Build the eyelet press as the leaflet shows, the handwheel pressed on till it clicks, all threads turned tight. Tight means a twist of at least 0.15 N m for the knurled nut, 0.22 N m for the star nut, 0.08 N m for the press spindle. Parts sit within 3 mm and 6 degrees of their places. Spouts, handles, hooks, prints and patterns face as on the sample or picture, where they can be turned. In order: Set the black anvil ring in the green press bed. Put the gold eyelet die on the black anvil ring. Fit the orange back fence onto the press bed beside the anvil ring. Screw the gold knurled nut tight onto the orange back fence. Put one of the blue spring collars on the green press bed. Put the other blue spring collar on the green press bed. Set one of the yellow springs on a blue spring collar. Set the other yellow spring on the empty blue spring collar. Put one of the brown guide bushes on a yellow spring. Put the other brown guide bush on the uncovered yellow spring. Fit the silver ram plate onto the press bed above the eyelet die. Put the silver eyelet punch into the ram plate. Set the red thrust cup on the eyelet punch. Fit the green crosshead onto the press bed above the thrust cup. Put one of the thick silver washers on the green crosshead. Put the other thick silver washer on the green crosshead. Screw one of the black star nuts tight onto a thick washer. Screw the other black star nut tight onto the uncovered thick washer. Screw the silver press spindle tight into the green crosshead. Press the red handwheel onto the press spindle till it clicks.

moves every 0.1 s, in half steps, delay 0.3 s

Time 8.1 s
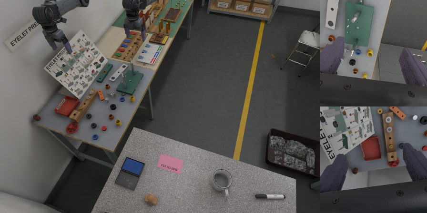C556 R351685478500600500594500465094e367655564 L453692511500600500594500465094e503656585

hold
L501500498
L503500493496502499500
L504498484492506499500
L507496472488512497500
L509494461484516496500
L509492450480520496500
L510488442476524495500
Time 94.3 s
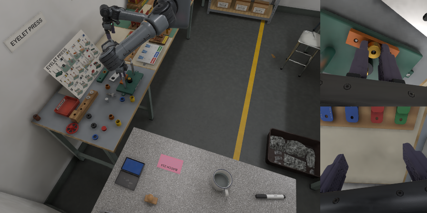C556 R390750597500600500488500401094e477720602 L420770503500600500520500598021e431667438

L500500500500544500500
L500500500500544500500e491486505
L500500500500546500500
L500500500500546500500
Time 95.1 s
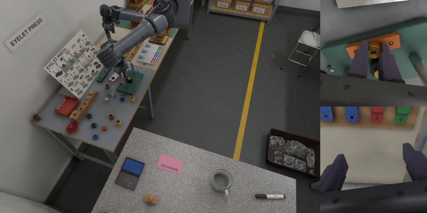C556 R390750597500600500488500401094e477720602 L420770503500600500578500562021e428663440

L500500500500484500500
hold
hold
hold
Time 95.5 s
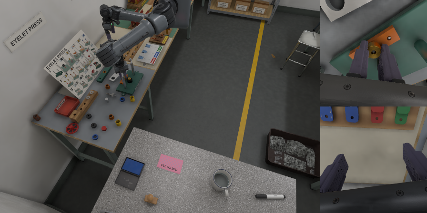C556 R390750597500600500488500401094e477720602 L420770503500600500592500540021e428663440

hold
L500500500500514500500
L500500500500530500500
L500500500500528500500
hold
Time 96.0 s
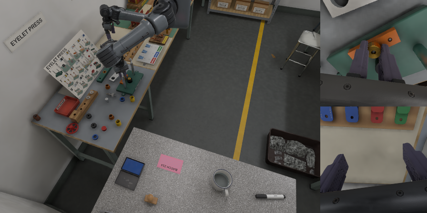C556 R390750597500600500488500401094e477720602 L420770503500600500587500549021e428663440

hold
L500500500500504500511
hold
hold
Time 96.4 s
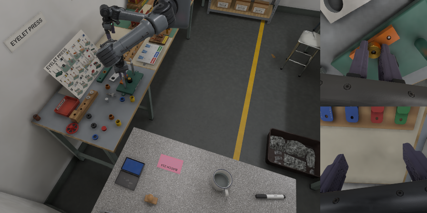C556 R390750597500600500488500401094e477720602 L420770503500600500592500538021e428663440

hold
hold
hold
L500500500500502500500
hold
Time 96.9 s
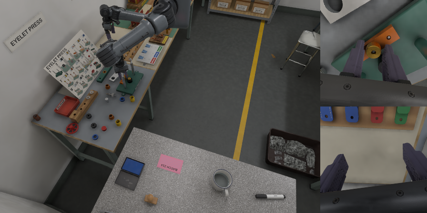C556 R390750597500600500488500401094e477720602 L420770503500600500593500537032e428663440

hold
L500480500
L498460499
L486448503502498501500
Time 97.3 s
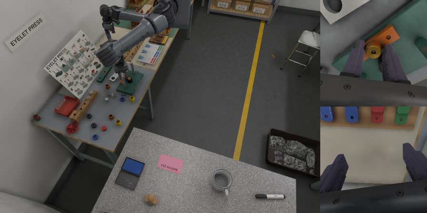C556 R390750597500600500488500401094e477720602 L420770503500600500593500536032e428663440

L472446506506494502500
L451462498507488503500e506474485
L438486484509482504522e513484479
L435502457512478507500e535494454
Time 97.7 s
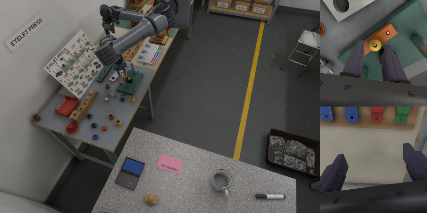C556 R390750597500600500488500401094e477720602 L417760504499600502592500538032e429657438

L441508432516476508500e555496436
L454510411515474510500e570492427
L464510402515474512500e577494430
L473510399515474512500e581494435
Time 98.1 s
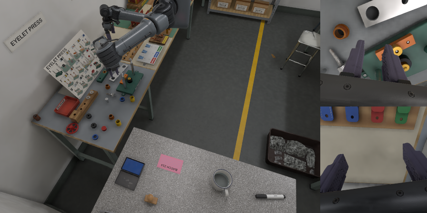C556 R390750597500600500488500401094e477720602 L403759495494599511585500552032e436655429

L480510398515474512500e580490444
L483510396515474512500
L483510396514474514500
L485508397511474515500
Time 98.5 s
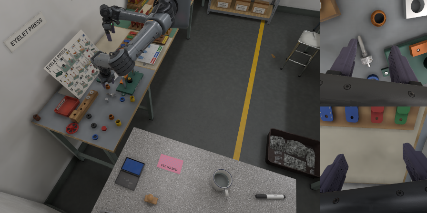C556 R390750597500600500488500401094e477720602 L397761473482596519573500569054e453653415

L487508396511474515500
L488508394511474515500
L488508394510474517500
L488508394508474518500
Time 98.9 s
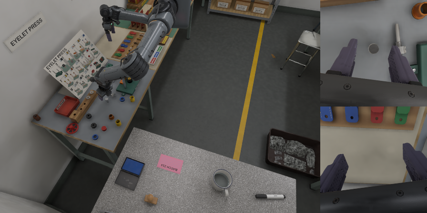C556 R390750597500600500488500401094e477720602 L393763449468592523558500582054e468651407

L488508394506474517500
L488508394506474517500
L486508393506474517500
L484508393506474517500
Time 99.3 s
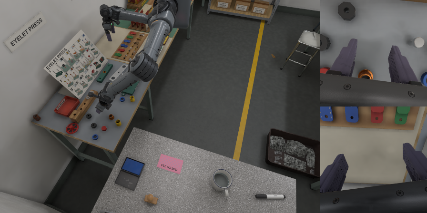C556 R390750597500600500488500401094e477720602 L390765426452585521540500592054e476650405

L484508395506474517500
L484508405504476517500
L484506421501480513500
L486504443500484511500
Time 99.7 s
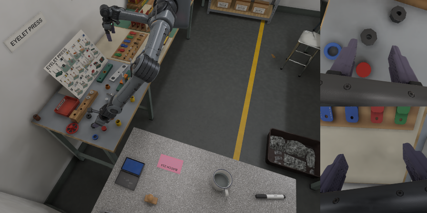C556 R390750597500600500488500401094e477720602 L387767402437577514521499598054e476653405

L489502461499490508500
L496502483500496504500
L500500496
L500500500e493496502
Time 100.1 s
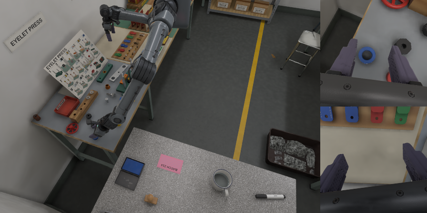C556 R390750597500600500488500401094e477720602 L384768388430571507510500600054e473657406

hold
hold
hold
L498514499
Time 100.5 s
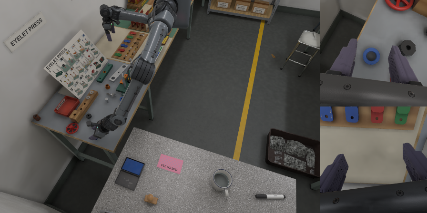C556 R390750597500600500488500401094e477720602 L384767387429570507509500600054e472657407

L496526500
L497536503
L499542502
L500536500
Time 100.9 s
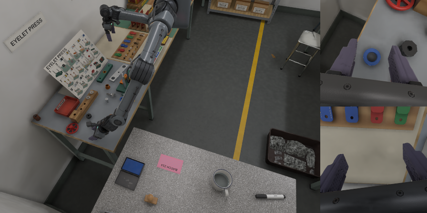C556 R390750597500600500488500401094e477720602 L384770387430571507509500600054e470659408

L500524500
L500512500
hold
hold
